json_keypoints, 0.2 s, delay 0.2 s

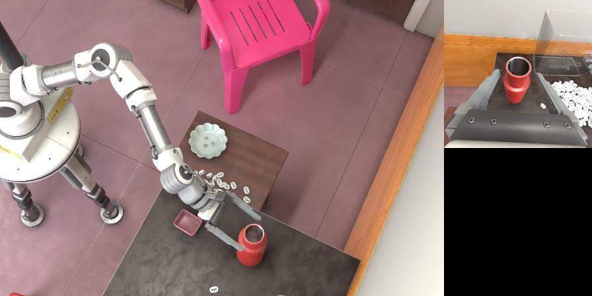R 784 -43 380, 82 -5 -57, -6 -100 0, 80. Camera 894 -408 1943, -16 32 -93, 90 45 0
{"arm": {"points": [686.0, -36.9, 448.5, 787.3, 7.4, 380.1, 781.5, -92.4, 380.0]}}

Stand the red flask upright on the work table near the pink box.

{"arm": {"points": [625.1, -32.8, 491.6, 726.2, 11.4, 422.9, 720.4, -88.4, 422.8]}}
